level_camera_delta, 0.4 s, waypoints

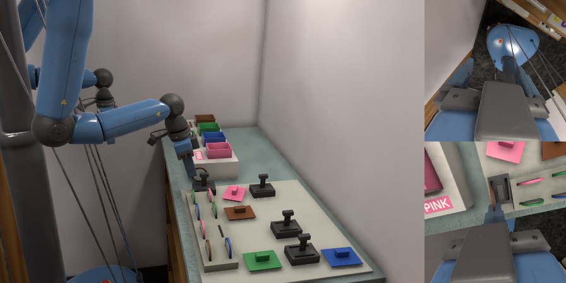R -51 544 1020, 26 97 3, 13 0 -99, 3. L -387 552 1315, 0 100 0, 44 0 -90, 94. Base. Camera 617, 1 40 92, 100 -2 0

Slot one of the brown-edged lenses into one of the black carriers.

R503506501500500500497 L500500500
